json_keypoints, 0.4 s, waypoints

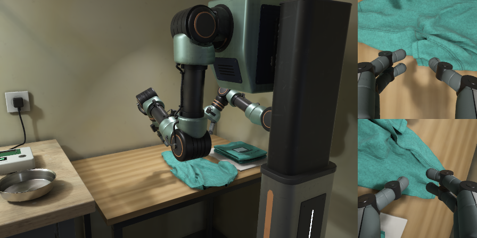R 482 -50 135, 15 59 -79, 76 44 48, 24, tips 0 -21 145, 12 20 146, -12 20 146. L 412 122 131, 10 -49 -87, -99 -6 -9, 32, tips 0 25 146, 12 -24 147, -12 -24 147. Base. Camera -584 654 520, 84 -48 -24, -49 -87 1
{"right": {"points": [463.4, -121.3, 230.1, 464.9, -60.1, 124.5, 498.5, -40.3, 145.8], "thumb": [0.0, -21.3, 145.3], "index": [11.5, 20.3, 146.5], "middle": [-11.5, 20.1, 146.4]}, "left": {"points": [399.2, 180.9, 235.5, 385.6, 120.9, 129.2, 437.7, 123.9, 133.7], "thumb": [0.0, 25.3, 145.7], "index": [11.5, -24.3, 146.9], "middle": [-11.5, -24.1, 146.9]}, "base": [0.0, 0.0, 0.000]}

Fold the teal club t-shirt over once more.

{"right": {"points": [510.8, -98.4, 193.6, 523.5, -35.9, 89.6, 539.1, -6.8, 118.1], "thumb": [0.0, -21.3, 145.2], "index": [11.5, 20.4, 146.4], "middle": [-11.5, 19.5, 146.5]}, "left": {"points": [399.1, 175.8, 204.9, 381.6, 120.6, 96.6, 433.8, 124.8, 98.7], "thumb": [0.0, 25.4, 145.7], "index": [11.5, -24.4, 146.9], "middle": [-11.5, -24.2, 146.9]}, "base": [0.0, 0.1, 0.000]}
